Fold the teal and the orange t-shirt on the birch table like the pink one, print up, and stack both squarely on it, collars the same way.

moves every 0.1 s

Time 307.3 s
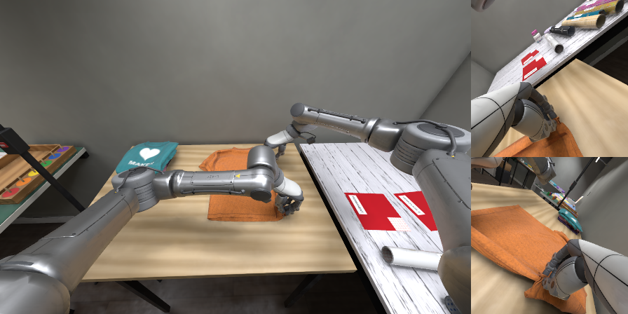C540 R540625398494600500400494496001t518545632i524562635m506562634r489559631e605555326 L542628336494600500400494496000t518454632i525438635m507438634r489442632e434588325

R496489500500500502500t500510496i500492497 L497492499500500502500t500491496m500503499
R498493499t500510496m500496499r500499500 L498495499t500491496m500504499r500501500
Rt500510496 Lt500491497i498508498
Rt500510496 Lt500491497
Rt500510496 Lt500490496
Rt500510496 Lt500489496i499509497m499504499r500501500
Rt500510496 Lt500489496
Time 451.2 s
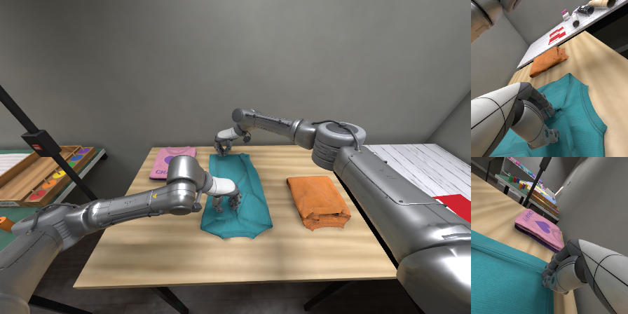C540 R484627411488599503402488518000t518546634i525558635m507555635r488555631e563561337 L493628337500600500409500459026t515471634i525429636m507429635r489428632e389598300

hold
Ri500497499
R501499498t500503499
Rt500503499
Rt500503499
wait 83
R496498498
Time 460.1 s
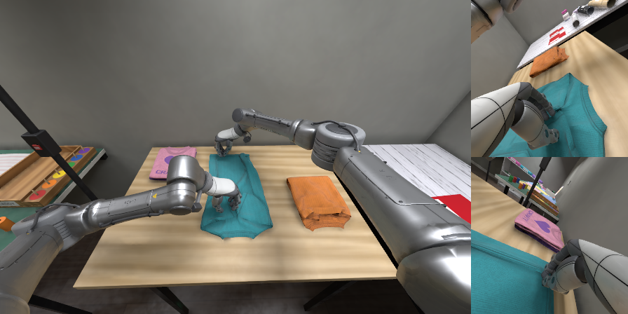C540 R484628411488599503402488518000t518546634i525558636m507555635r488555631e563561337 L493628337500600500409500459026t515471634i525429636m507429635r489428632e389598300

R492498497t500502499i499498499r500501500
R490498497500500501500t499497500i499501500m500503500r500504500
R489498497t500498500i500499500m500502500r500503500
R490499497500501501500t499495500i500503500m500505500r500505500
R490499497t500498500i500501500m500502500r500502500
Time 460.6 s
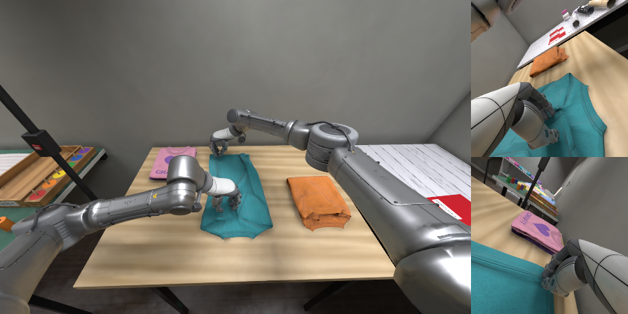C540 R478627410487599502403487519000t517543634i525559635m507559635r488560631e559561337 L493628337500600500409500459026t515471634i525429636m507429635r489428632e389598300

R492500498500500501500t499495500i500504500m500504500r500504500
R494501498t499493500i500506500m500507500r500506500
R497505498t498490500i500509500m500510500r500509500
R498508498t499491500i500510500m500509500r500509500
R499509498
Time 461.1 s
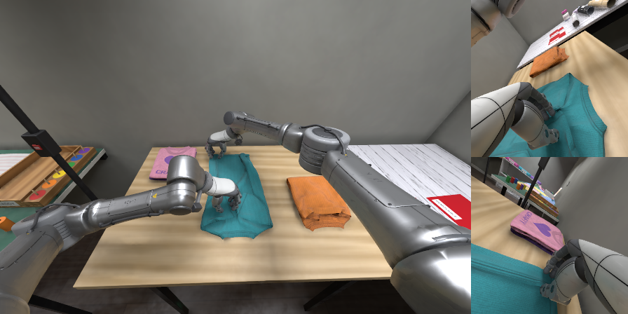C540 R475630410486599502403486519020t516532634i525569635m507569635r488569631e555563337 L493628337500600500409500459026t515471634i525429636m507429635r489428632e389598300

R500508498i500503500
R500505498
hold
Rt500499500
R501499498
Rt500501500i500498500m500498500r500498500
Rt500504500m500499500r500496500
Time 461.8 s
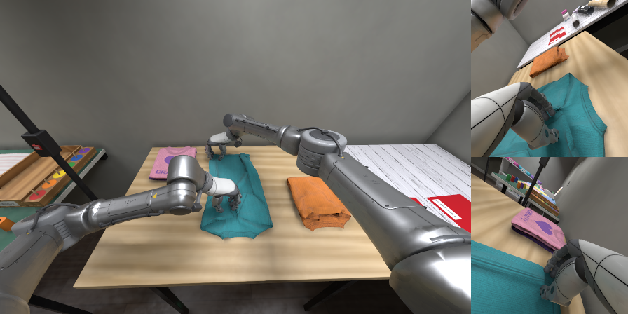C540 R475633410487599502403486519025t515530634i525571635m507571635r488572631e554565337 L493628337500600500409500459026t515471634i525429636m507429635r489428632e389598301

Rt501510498i500495499m499498499r500495500
Rt501516495i499492497m499496498r500495500
Rt501514496i499492498m500495499
R501499498t500509497
Rt499505499m500498500r500499500
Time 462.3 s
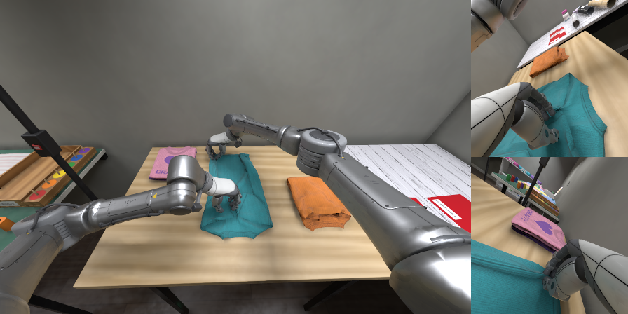C540 R475633410486599502403486519001t518547630i524562634m506565634r488565631e554565337 L493628337500600500409500459026t515471634i525429636m507429635r489428632e389598300

Rt499504499i500496499m500497499r500498500
R501499498t499504499r500497500
Rt499504499i500495499
Rt499505499m500497500r500498500
R501499498t499505499
Rt500506498i499495498m500497499r500498500
Rt500507498i499494498m500496499r500498500
R500499498t500507497i499493498
